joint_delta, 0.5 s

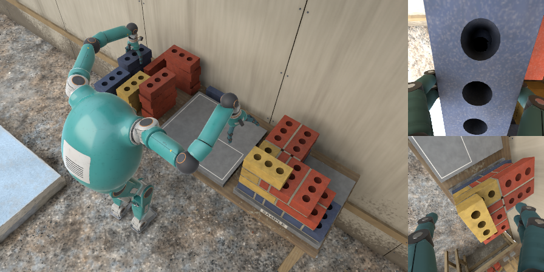R joints 102 134 -60 105 -79 97 -155, 309 -595 466, 26 -26 -93, 85 -39 35, 126, tips 0 -75 146, 12 74 147, -12 74 147. L joints 97 60 -83 50 -85 81 -84, 633 403 167, 0 8 -100, -10 -99 -8, 96, tips 0 61 146, 12 -52 146, -12 -52 146. Torso joints 436. Base. Camera -595 -953 1704, 50 32 -80, 57 -82 4

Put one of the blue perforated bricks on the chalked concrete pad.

R500503495501500496497500 L512509504506502514500485t500460497i500531497m500531497 T501 B500500500
